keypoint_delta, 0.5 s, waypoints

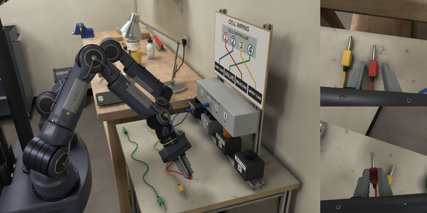R 62 727 906, 43 82 -37, -73 7 -68, 14. L -48 783 1396, -16 87 48, 95 0 31, 31. Base. Camera 801, -2 45 89, 100 5 0

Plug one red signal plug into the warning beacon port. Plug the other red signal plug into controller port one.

R500500500489501490510499509 L500500500471500490530501509 B500500500
